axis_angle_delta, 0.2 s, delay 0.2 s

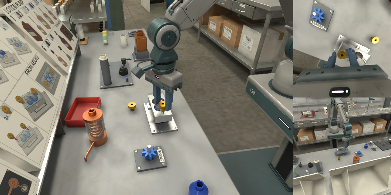R 577 73 900, 0 -1 -100, 56 -83 0, 38. Base. Camera 681 594 1296, -8 -81 -57, -99 13 -4

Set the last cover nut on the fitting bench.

position: 0.0 0.0 0.0; rotation: -0.13 -0.07 0.99 0.1; gripper: 0.0
base: 0.0 0.0 0.0
